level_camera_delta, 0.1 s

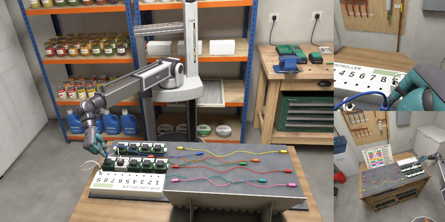R -340 820 960, 55 82 -15, -26 0 -96, 0, tips 15 40 121, 16 61 122, 7 32 71, -8 29 64, -17 31 56. Base. Camera 925, -4 54 84, 100 7 0

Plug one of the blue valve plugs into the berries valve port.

R499506502498500497500t507534480i507465484m500500500r499501498l500500501 B500500500
